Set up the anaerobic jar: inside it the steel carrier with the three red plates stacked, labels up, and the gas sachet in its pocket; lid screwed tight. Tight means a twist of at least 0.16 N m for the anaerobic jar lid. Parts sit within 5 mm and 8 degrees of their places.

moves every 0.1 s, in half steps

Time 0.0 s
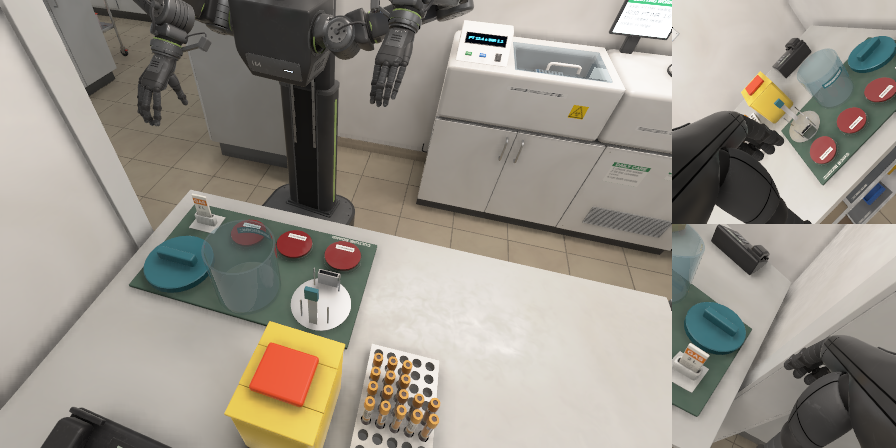C546 R406614446500600500460500409081t513490603i518589604m503590605r489590602l476588586e369563528 L526595440500600500541500591081t513510603i518411604m503410605r489410602l476412586e574573522

R499498504 L499498504
B501502500
B505508500
R500500500 B510517500
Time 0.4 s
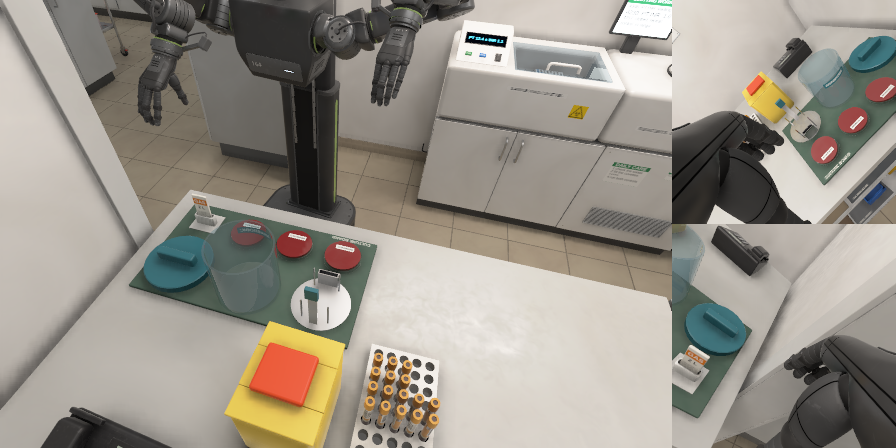C546 R407614445500600500460500409081t513490603i518589604m503590605r489590602l476588586e369562527 L527594439500600500541500591081t513510603i518411604m503410605r489410602l476412586e575573520

B516525500
B521532501
B525539501
B528546500
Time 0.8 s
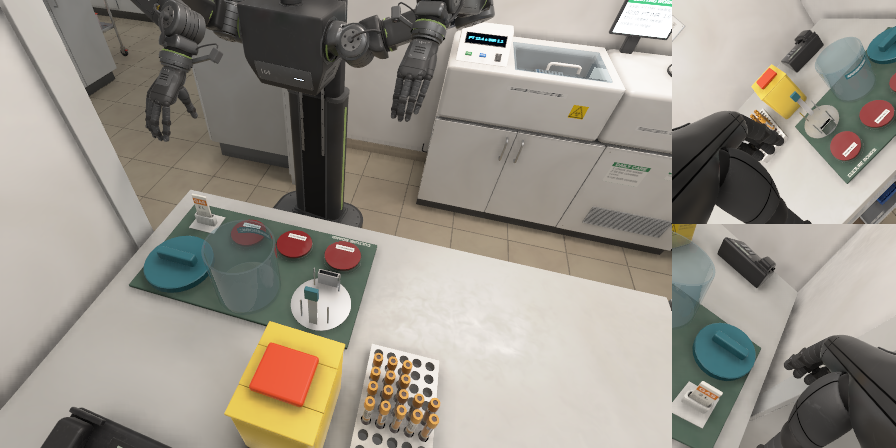C546 R417614430500600500460500408081t513490603i518589604m503590605r489590602l476588586e378563513 L537595424500600500540500591081t513510603i518411604m503410605r489410602l476412586e584573508

B531551500
B534555501
B536557501
L500500500 B537559501
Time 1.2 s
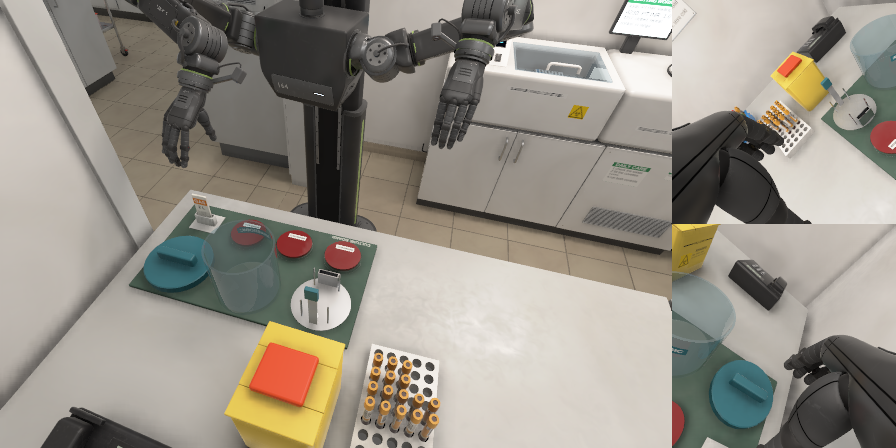C546 R434614407500600500460500408081t513490603i518589604m503590605r489590602l476588586e394563491 L553595401500600500540500592081t513510603i518411604m503410605r489410602l476412586e599573486

B537559501
B536559501
B535557500
B533553500
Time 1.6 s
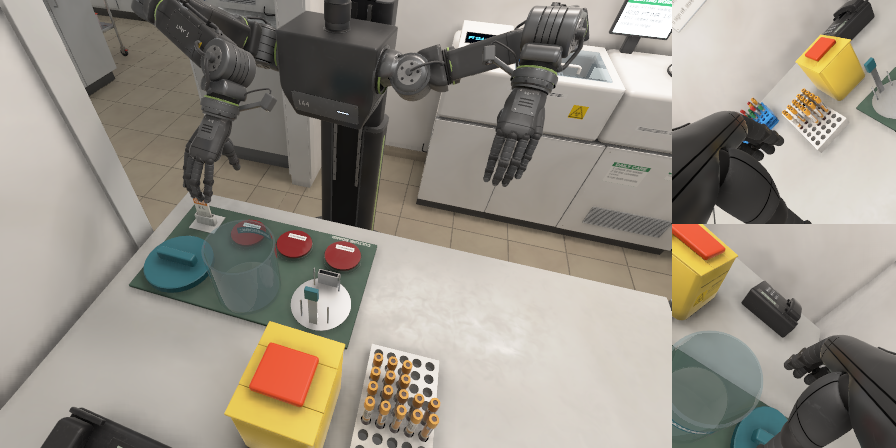C546 R451614383500600500460500408081t513490603i518589604m503590605r489590602l476588586e410563467 L570595377500600500540500592081t513510603i518411604m503410605r489410602l476412586e616573462

B530549501
B527543501
B524537500
B519530500
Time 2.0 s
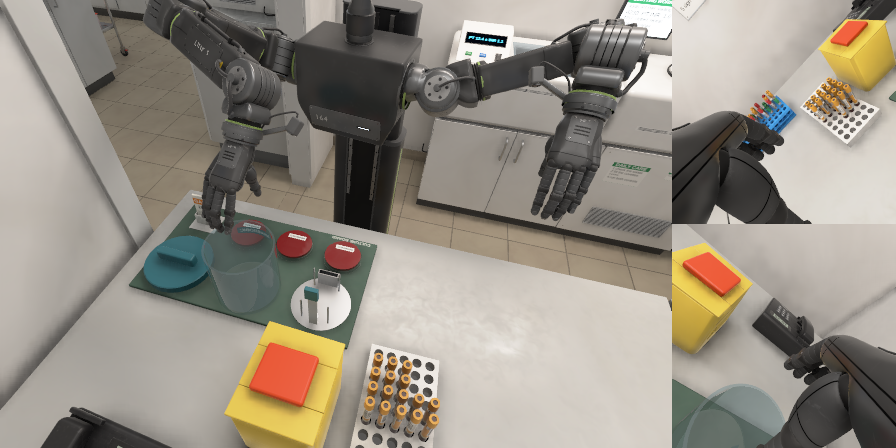C546 R463614365500600500460500408081t513490603i518589604m503590605r489590602l476588586e423562449 L582595360500600500540500592081t513510603i518411604m503410605r489410602l476412586e629573444

B514522500
B508514500
B503506500
hold
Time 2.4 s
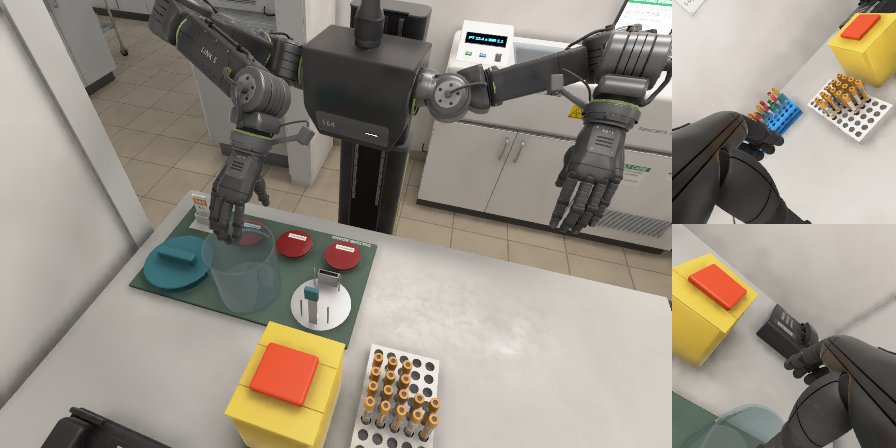C546 R466614361500600500460500408081t513490603i518589604m503590605r489590602l476588586e427562443 L586595355500600500540500592081t513510603i518411604m503410605r489410602l476412586e633573437

hold
hold
hold
hold
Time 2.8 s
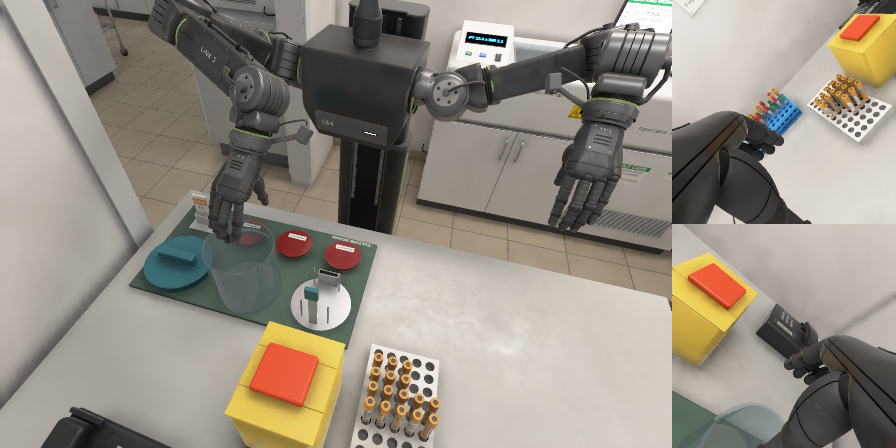C546 R466614361500600500460500408081t513490603i518589604m503590605r489590602l476588586e428563442 L586595355500600500540500592081t513510603i518411604m503410605r489410602l476412586e633573437

hold
hold
hold
hold
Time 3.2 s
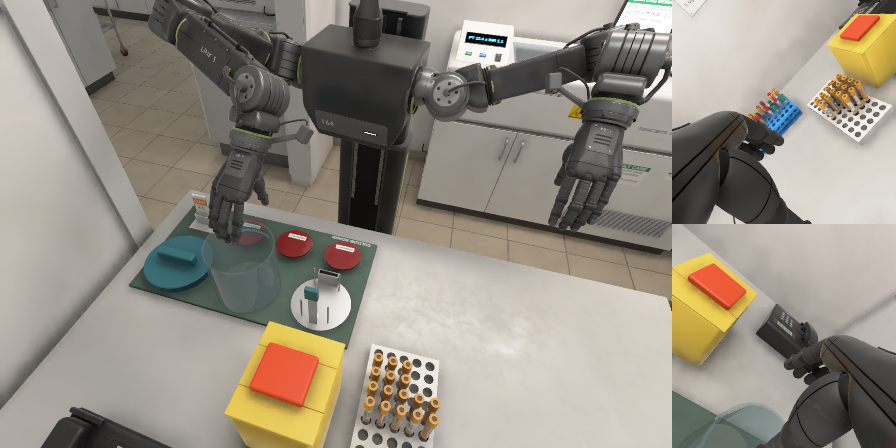C546 R466614361500600500460500408081t513490603i518589604m503590605r489590602l476588586e427563442 L585595355500600500540500592081t513510603i518411604m503410605r489410602l476412586e633573437

hold
hold
R499492504e501494498 L499492504e500494497
R499480504e501482498 L499478504e500482497
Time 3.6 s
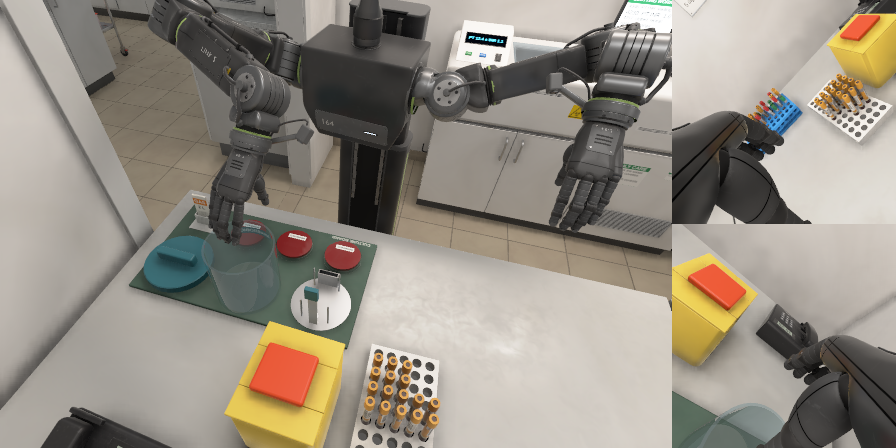C546 R466614361500600500460500408081t513490603i518589604m503590605r489590602l476588586e428562442 L586595355500600500540500592081t513510603i518411604m503410605r489410602l476412586e633573437

R497464503e501466498 L499462504e500464497
R497450503e501454498 L497450503e500452497
R499438502e501448498 L497438503e498444496
R500434503e503446500 L497434503e498444496
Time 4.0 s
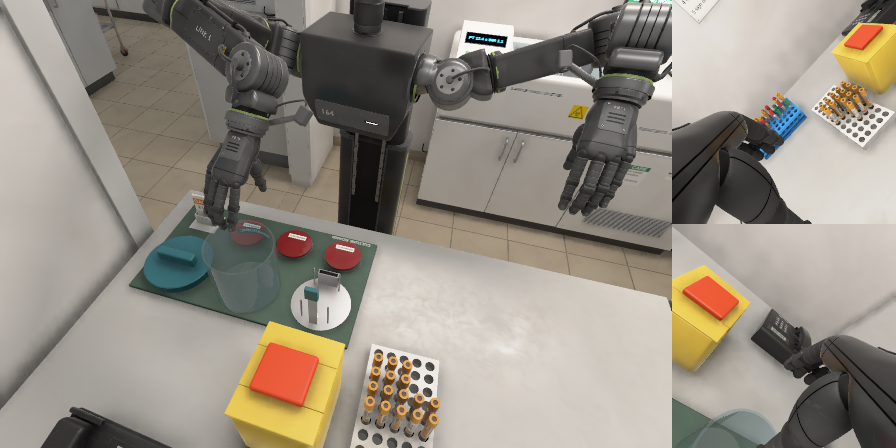C546 R466605361500600500460500408081t513490603i518589604m503590605r489590602l476588586e427555442 L585585355500600500540500592081t513510603i518411604m503410605r489410602l476412586e633565437

R500440503e503448500 L500438503e498446496
R499446504e501450498 L500444503e500450497
R497448503e501450498 L500448503e500450497
R497448503e501450498 L499448504e500450500
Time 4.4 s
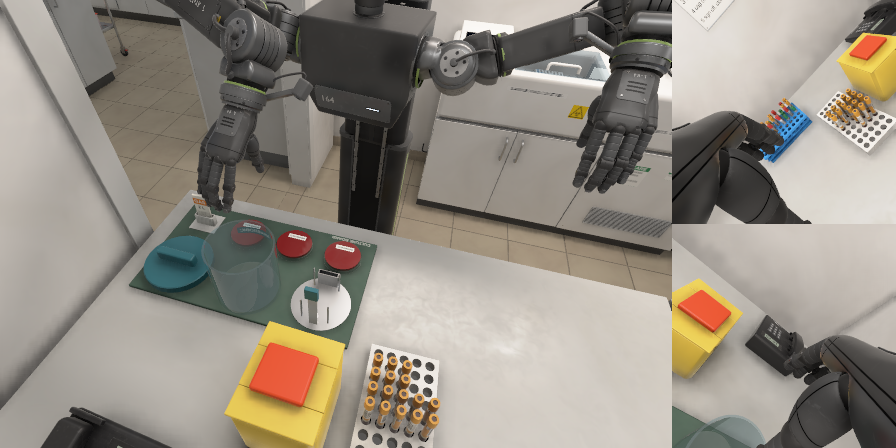C546 R466595361500600500460500408081t513490603i518589604m503590605r489590602l476588586e428546443 L586576355500600500540500592081t513510603i518411604m503410605r489410602l476412586e633556437

R497450503e501452498 L499450504e500450500
R499452504e501452498 L499450504e498450499
R499452504e500454497 L497452503e500452497
R499450504e500452497 L497450503e500452497
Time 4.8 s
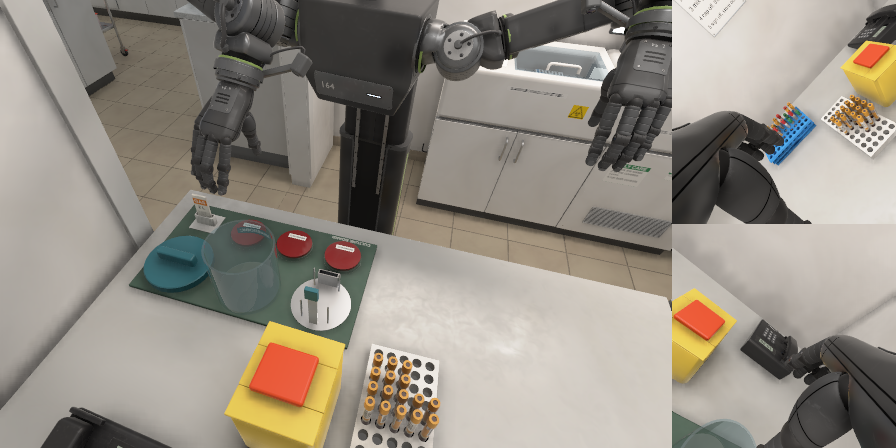C546 R466586361500600500460500408081t513490603i518589604m503590605r489590602l476588586e428537443 L586567355500600500540500592081t513510603i518411604m503410605r489410602l476412586e633547437

R500448503e500452497 L497450503e500450497
R499452502e501450498 L499450504e501450498
R497460503e501452496 L499458504e503452500
R499474504e500466497 L499472504e503466500
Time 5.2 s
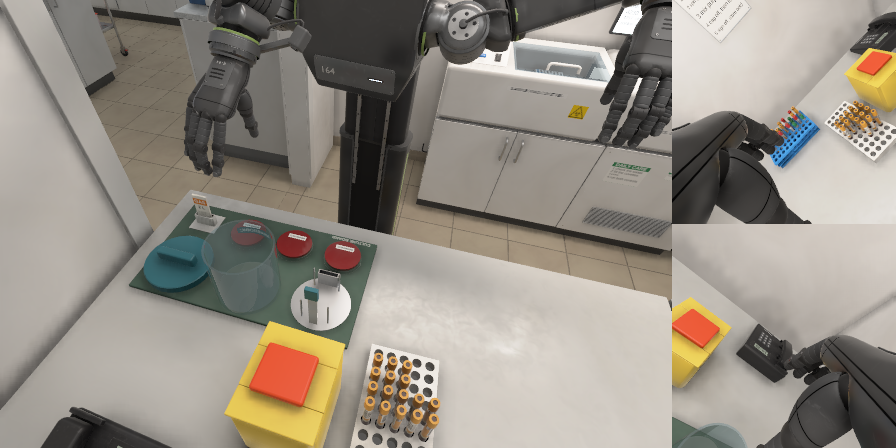C546 R466578361500600500460500408081t513490603i518589604m503590605r489590602l476588586e428528442 L586559355500600500540500592081t513510603i518411604m503410605r489410602l476412586e633538437

hold
hold
hold
hold
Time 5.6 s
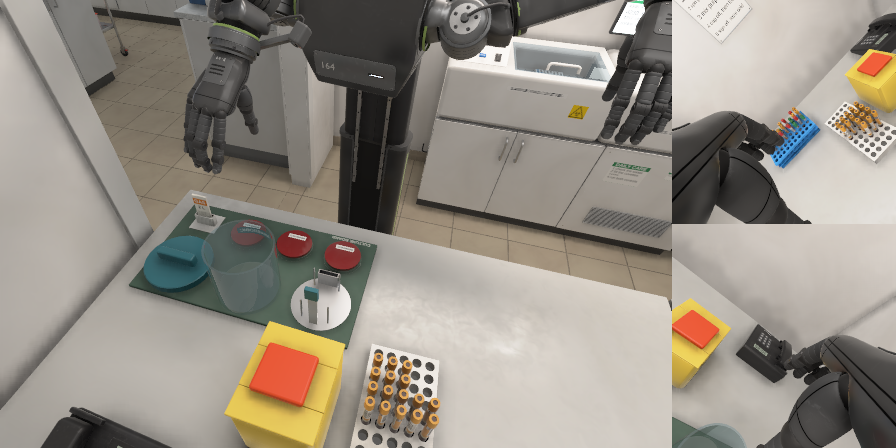C546 R466578361500600500460500408081t513490603i518589604m503590605r489590602l476588586e427526442 L585559355500600500540500592081t513510603i518411604m503410605r489410602l476412586e633536437

R497496503
hold
Lt500501500i500499500
Lt500505498i500494497m500497498r500499499
Lt498512493i500487493m500490494r500493497l500497498
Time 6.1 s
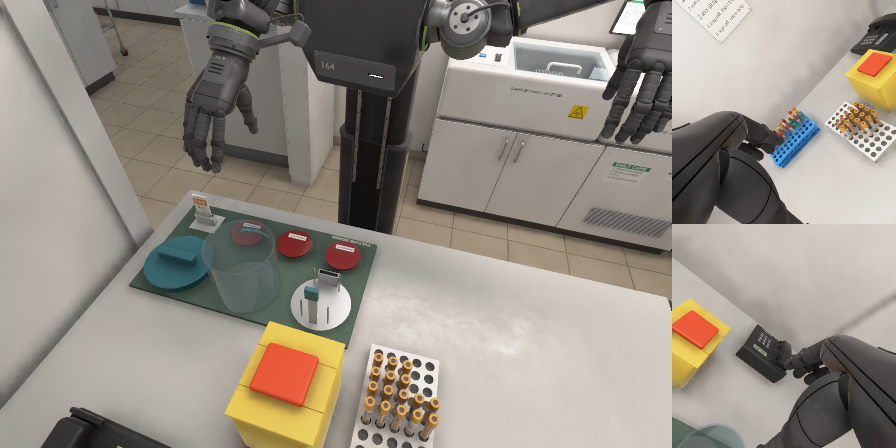C546 R466577361500600500460500408081t513490603i518589604m503590605r489590602l476588586e427526442 L585558355500600500540500592081t513513602i518409603m503409604r489409602l476412586e633536437

Lt499516490i500483490m500487492r500486492l499491493
Lt499515489i500484489m500486491r500484490l499488490
Lt501509492i500488490m500491493r500490492l499488488
Li500493492m500492493r500494495
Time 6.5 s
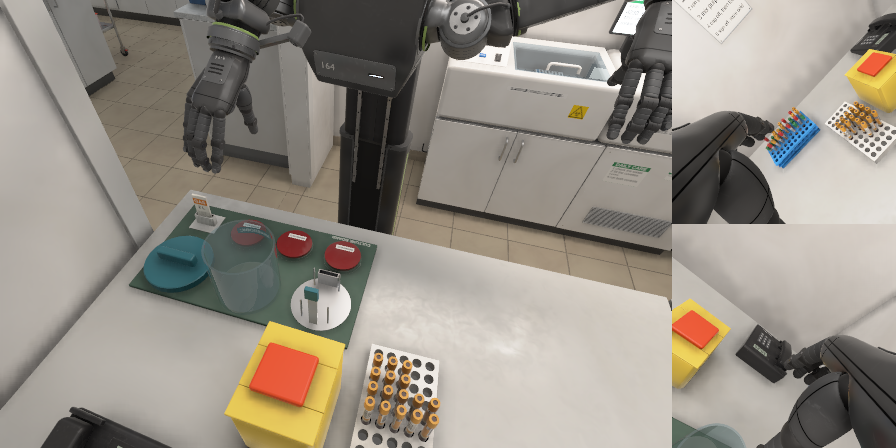C546 R466577361500600500460500408081t513490603i518589604m503590605r489590602l476588586e427526442 L585558355500600500540500592081t512530590i517393594m503393594r489393591l476400576e633536437

Lt501502498i500498497m500495496r500495495
Li500498496l499497497
Li500498498r500498498l499497497
L500500503l499497496
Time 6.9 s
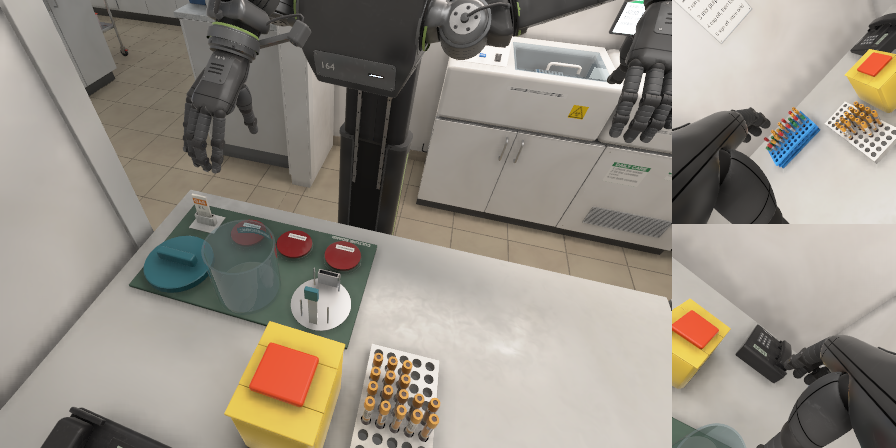C546 R466577361500600500460500408081t513490603i518589604m503590605r489590602l476588586e427526442 L585558355500600500540500592081t513531589i518390590m503389591r489389588l475397572e633536437

L501508498l499497496
L503526493500502503500
L503552484502502504500e509534482
L498578478503504505500e514552473
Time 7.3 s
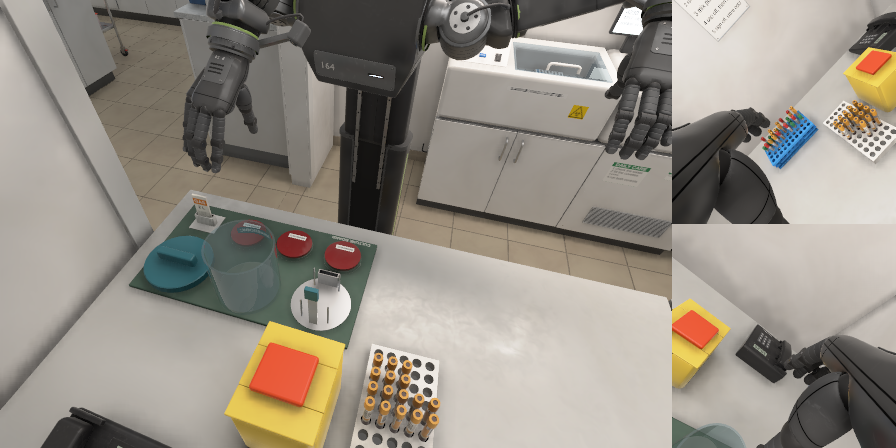C546 R466577361500600500460500408081t513490603i518589604m503590605r489590602l476588586e427526442 L586564353498600501541500591081t513531589i518390590m503389591r489389588l474395571e634539436

L489604473503508505500e514566463
L471626469502514507500e512580453
L446646472501520506500e505590443
L417658479499528504500e496594432
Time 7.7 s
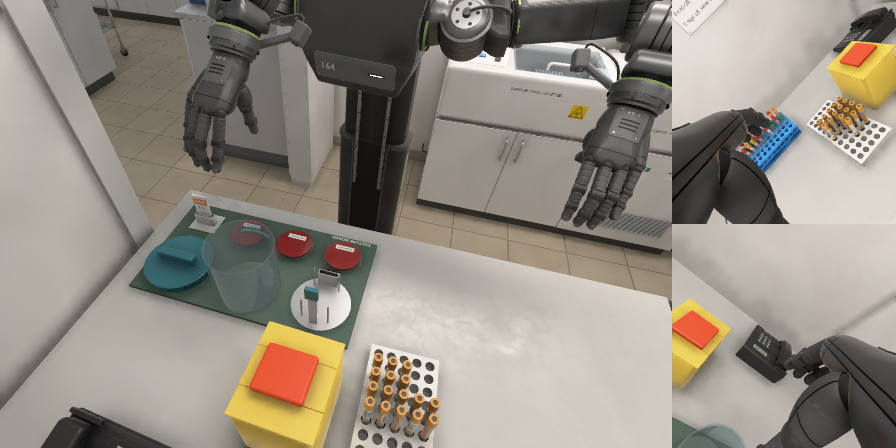C546 R466577361500600500460500408081t513490603i518589604m503590605r489590602l476588586e427526442 L582584348495600503547500588081t513531589i518390590m503389591r489389588l474395570e636552429

L384662491499538502500e483592419
L352660509496548502500e468590410
Re501502498 L328654528492556501500e453586403
L312640552487564500500e441574401
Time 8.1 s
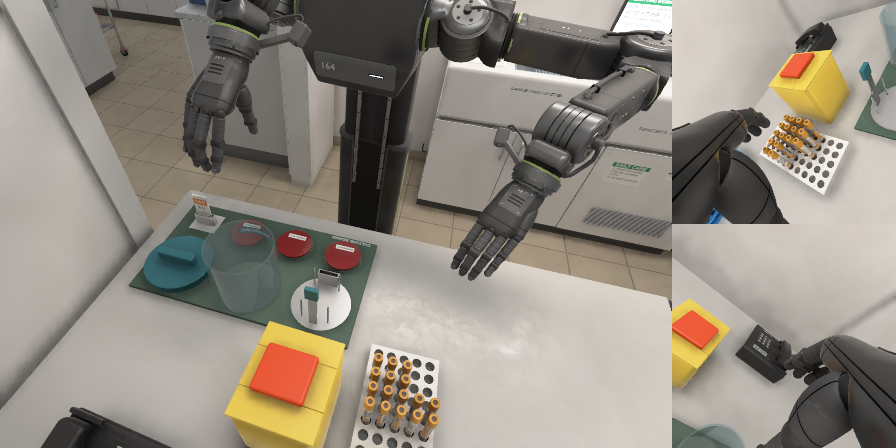C546 R466577361500600500460500408081t513490603i518589604m503590605r489590602l476588586e427526442 L554616348495600502572502569081t513532589i518390590m503389591r489389588l474395570e632568414

L307622573484572497500e425558399
L315606595481576498500e417538402
L334592613480576496500e413522410
L359578620480576496500e410506417
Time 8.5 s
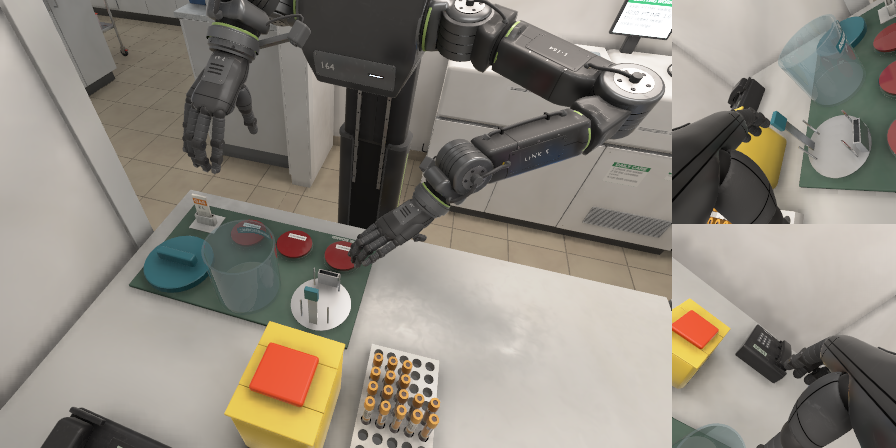C546 R466578361500600500460500408081t513490603i518589604m503590605r489590602l476588586e427526442 L523635364496600493595506530081t513532589i518390590m503389591r489389588l474395570e618576397

L391566620478574495500e414492428
L420558612481568495500e420488440
L447550601484560495500e431482452
L468540585487550494500e439476461
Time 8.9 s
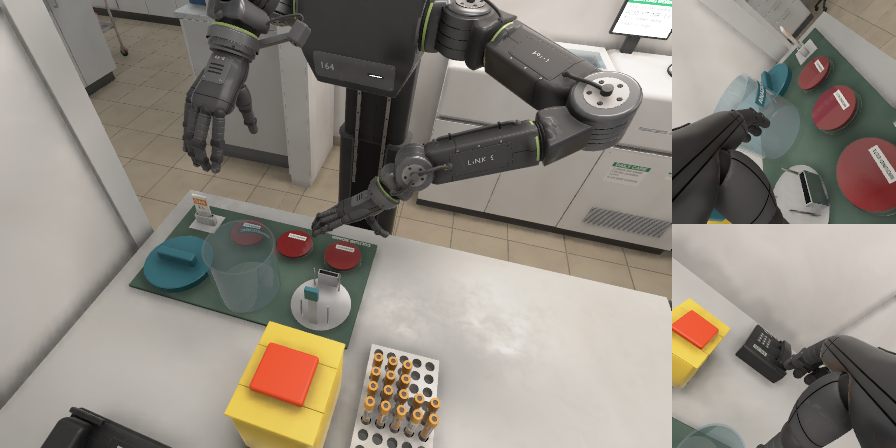C546 R466577361500600500460500408081t513490603i518589604m503590605r489590602l476588586e427526442 L509646382495598483599503489081t513532589i518390590m503389591r489389588l474395570e604575385

L483530566489540494500e451478471
L494520546493528497500e464482481
L497512529497518497500
hold
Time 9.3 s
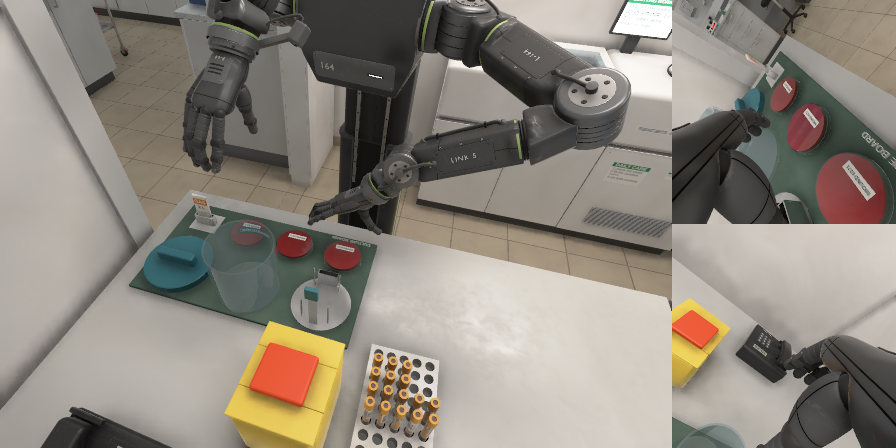C546 R466577361500600500460500408081t513490603i518589604m503590605r489590602l476588586e427526442 L507649389494598480596500472081t513532589i518390590m503389591r489389588l474395570e597572382

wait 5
L499498504
hold
hold
hold
L499512504t500496503i500506504m500504503r500504503l501504504
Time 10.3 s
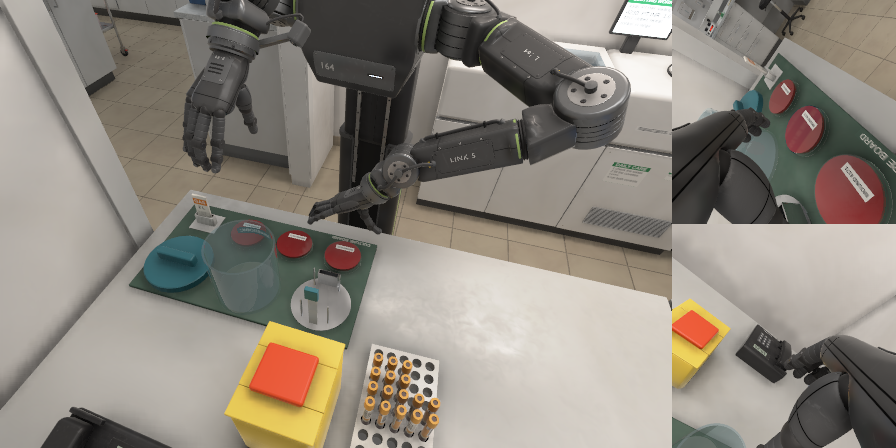C546 R466577361500600500460500408081t513490603i518589604m503590605r489590602l476588586e427526442 L507649390494598480596500472081t513532589i518390590m503389591r489389588l474395570e597571381

L499530504t500491507i500512508m500510507r500510508l502508509
L499556504t500489509i500506505m500511509r500511509l502505505
L499574504t500492506i500504504m500504504r500505504l501504504
L500570503i500502501m500502501r500504502
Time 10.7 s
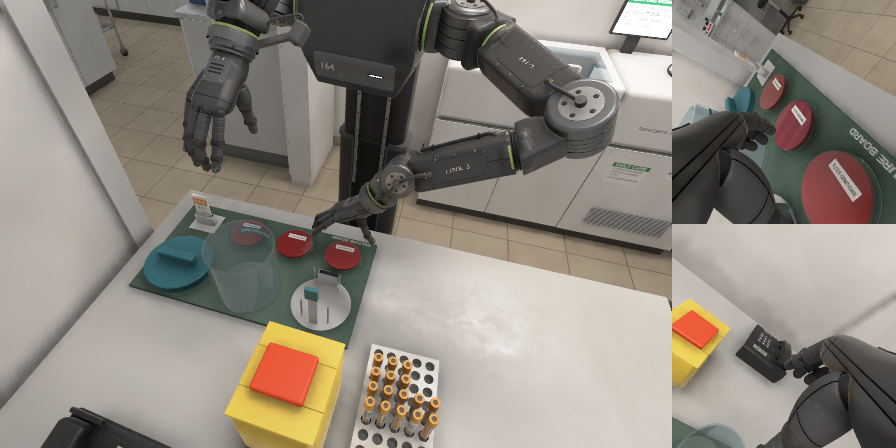C546 R466577361500600500460500408081t513490603i518589604m503590605r489590602l476588586e427526442 L507658390494598480596500472081t513521598i517398597m503399599r489399596l477403579e595577381

L500554503t500500499i500506502m500502500r500502501
L500528503t500505496i500503501m500503501
Lt500501500
Lt500493503i500501501
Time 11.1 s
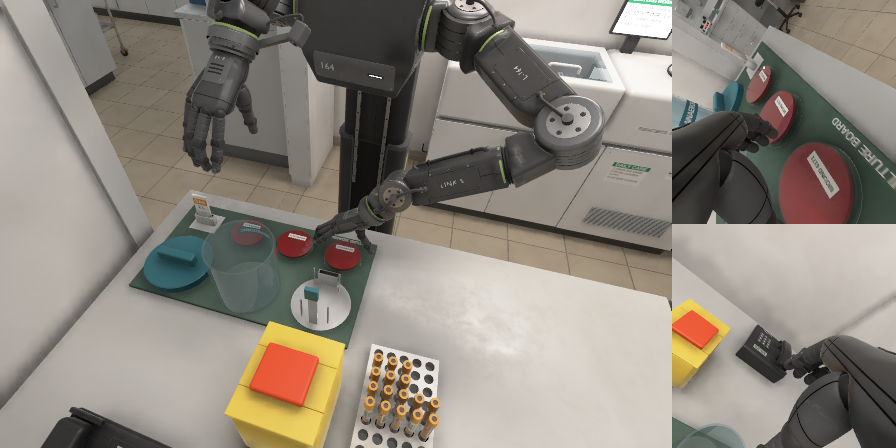C546 R466577361500600500460500408081t513490603i518589604m503590605r489590602l476588586e427526442 L507665390494598480596500472081t513523596i517402598m503401599r489401597l477404580e594582382

Lt501480507i500508503m500504501
Lt500500499i500499500m500500501
L499500502t500499500i500499500m500500501
L499506502t500509497i500496499m500498500
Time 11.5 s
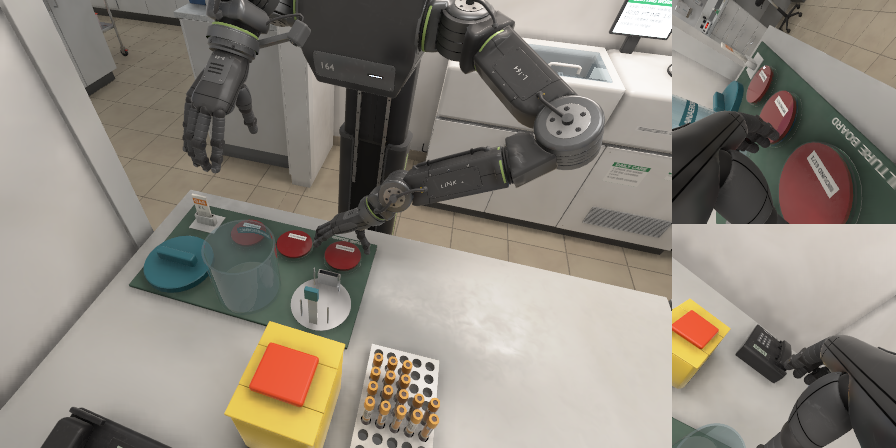C546 R466577361500600500460500408081t513490603i518589604m503590605r489590602l476588586e427526442 L507665390494598480596500472081t513515600i517404600m503402600r489401597l477404580e594582382

L497514503t501505499
L499524504t500504499
L499530504
L500528503
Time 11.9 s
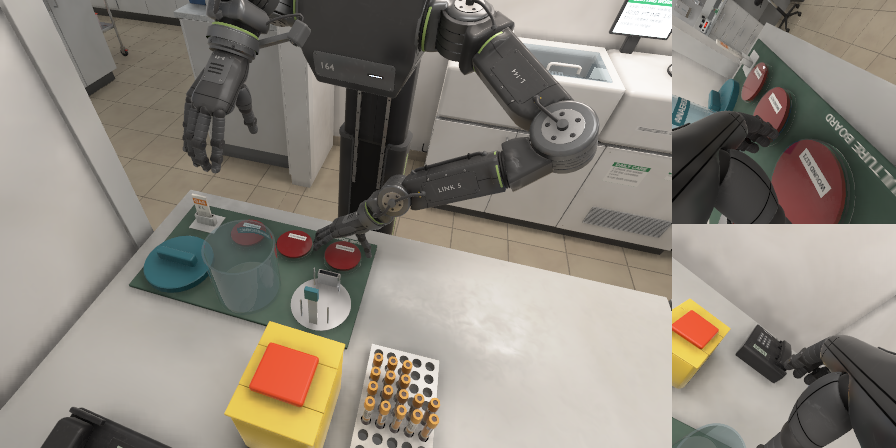C546 R466577361500600500460500408081t513490603i518589604m503590605r489590602l476588586e427526442 L507669390494598480596500472081t513519599i517402599m503402600r489401597l477404580e593585382

L500522503
L500512503
hold
L499500502
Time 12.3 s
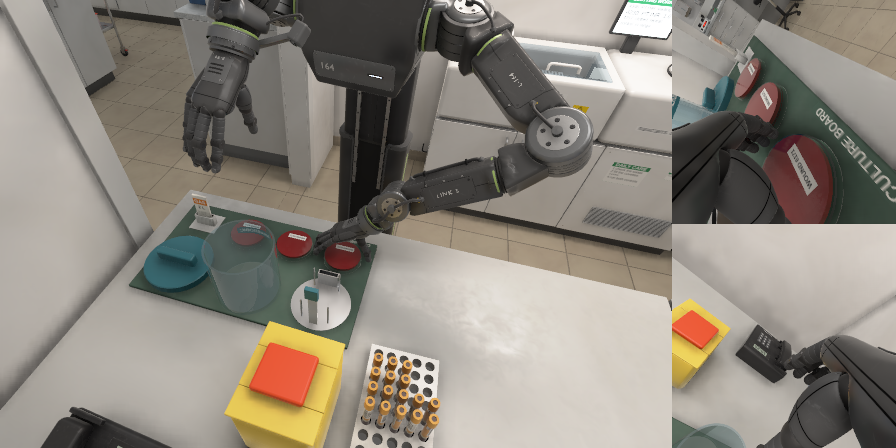C546 R466577361500600500460500408081t513490603i518589604m503590605r489590602l476588586e427526442 L507672390494598480596500472081t513519599i517402599m503402600r489401597l477404580e593587382

Lt500496502i500504502m500503502r500503502l500502502
Lt500491505i500509505m500508505r500508505l500507506
Lt500488505i500512505m500512504r500512505l500510507
Lt500494503i500509504m500511503r500511503
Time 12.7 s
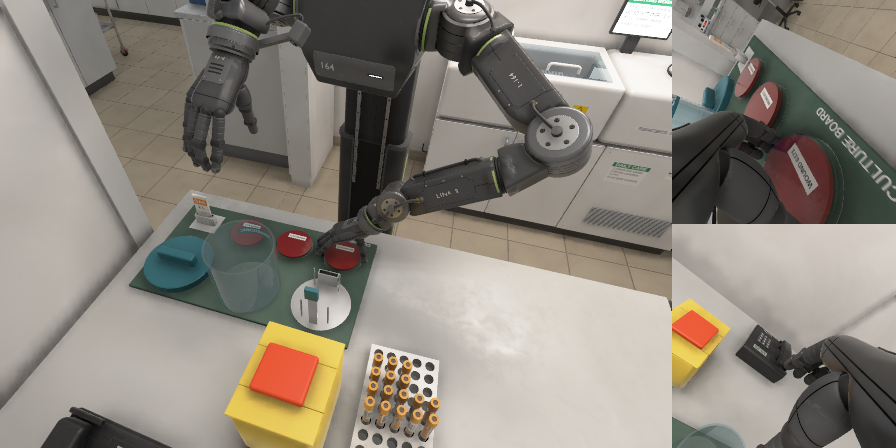C546 R466577361500600500460500408081t513490603i518589604m503590605r489590602l476588586e427526442 L507672390494598480596500472081t513512603i517410604m503409604r489409601l477411585e593587382

Lt500496501i500503501m500504501r500504501
Lt500499500i500498499r500504500l500503502
L500500503t500490502i500501500m500503500
Lt500483504i500505502m500505501r500502500
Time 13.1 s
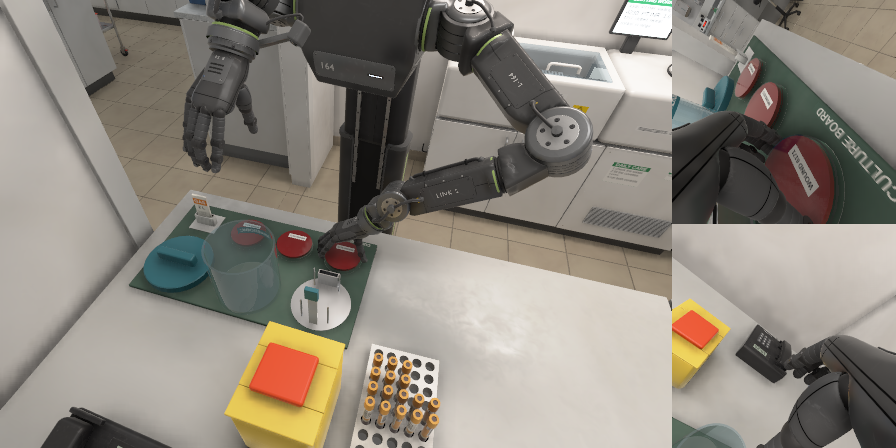C546 R466577361500600500460500408081t513490603i518589604m503590605r489590602l476588586e427526442 L507672390494598480596500472081t512510603i517412604m503412605r490416602l477416588e593587382

Lt501481504i500507502m500506501
Lt501482504i500509502m500509500r500501500l500501501
Li500509502r500502500
Lt501483503
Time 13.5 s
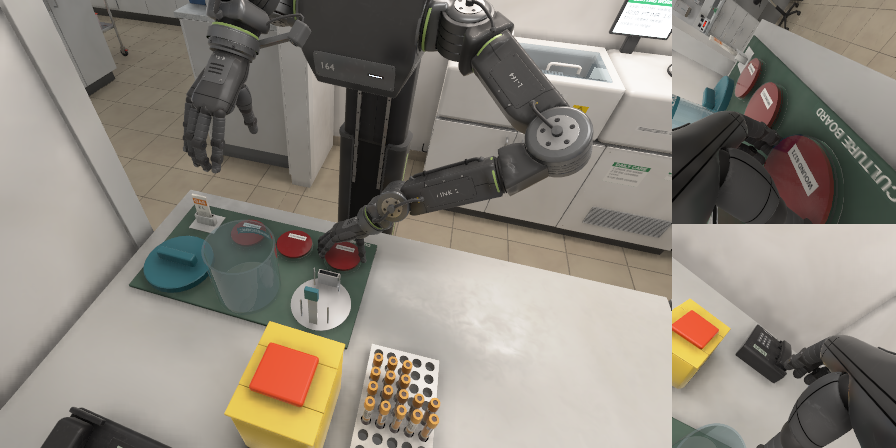C546 R466577361500600500460500408081t513490603i518589604m503590605r489590602l476588586e427526442 L507672390494598480596500472081t513508604i518413604m503413605r490417602l477417589e593587382

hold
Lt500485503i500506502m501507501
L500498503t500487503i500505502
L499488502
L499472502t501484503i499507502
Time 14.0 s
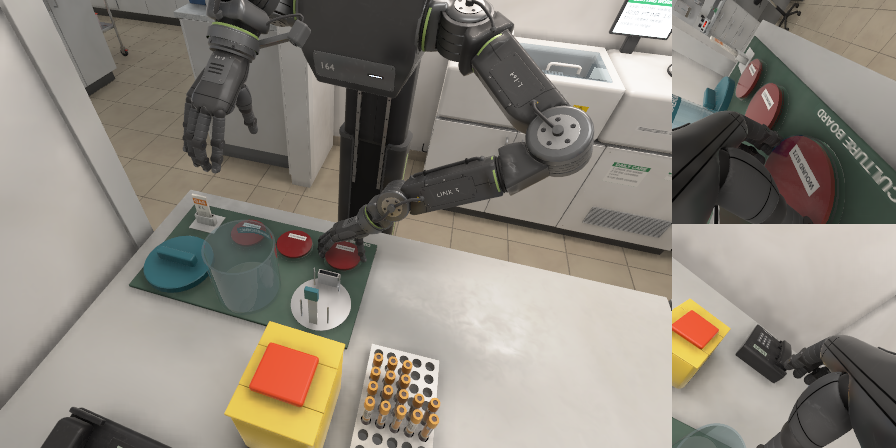C546 R466577361500600500460500408081t513490603i518589604m503590605r489590602l476588586e427526442 L507671390494598480596500472081t513508604i518412605m503413605r489417602l477417589e593587382

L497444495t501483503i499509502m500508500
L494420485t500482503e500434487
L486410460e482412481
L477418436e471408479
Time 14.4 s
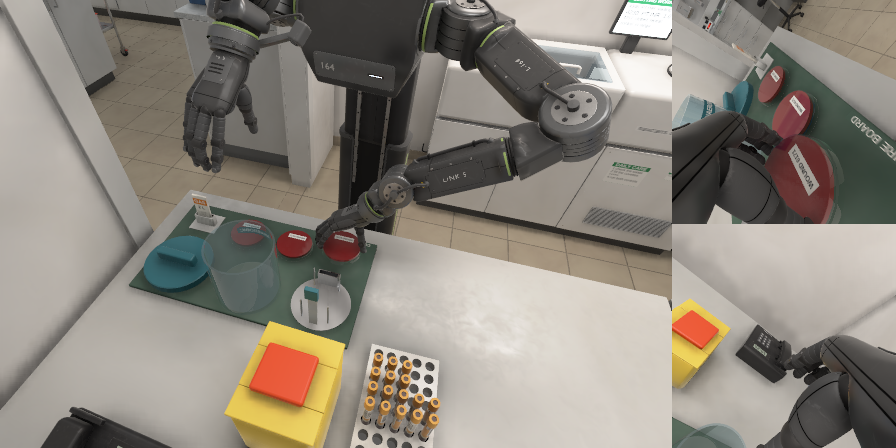C546 R466577361500600500460500408081t513490603i518589604m503590605r489590602l476588586e427526442 L506658386494598480596500472081t513508604i517413605m503413605r489417602l476417589e593577380

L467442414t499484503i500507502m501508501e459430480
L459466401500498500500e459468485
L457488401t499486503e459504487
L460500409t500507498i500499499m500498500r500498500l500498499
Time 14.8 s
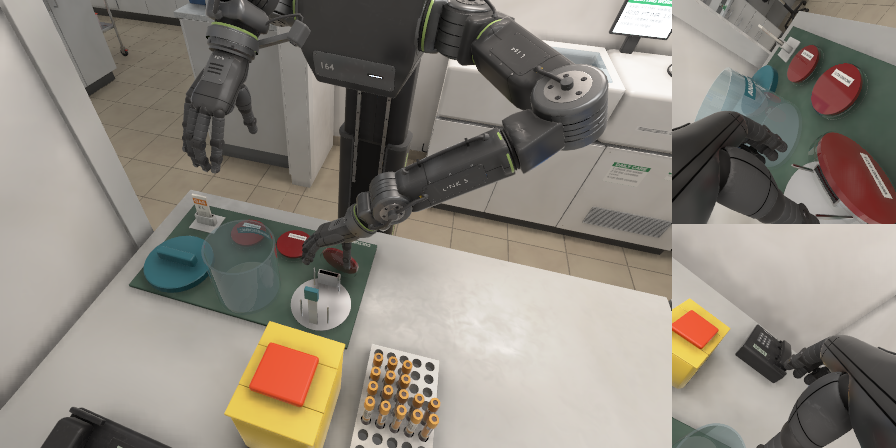C546 R465577361500600500460500408081t513490603i518589604m503590605r489590602l476588586e427526442 L500652370495598480596500472062t512494607i517419606m504420606r489418602l476417589e586569377

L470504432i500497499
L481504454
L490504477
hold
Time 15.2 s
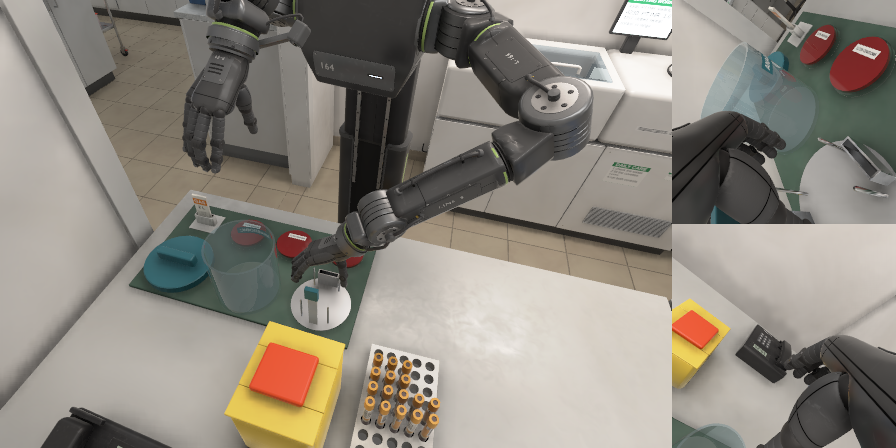C546 R466577361500600500460500408081t513490603i518589604m503590605r489590602l476588586e427526442 L496653360494598481596500472077t512505604i517416605m504416605r489416602l476416588e582573376

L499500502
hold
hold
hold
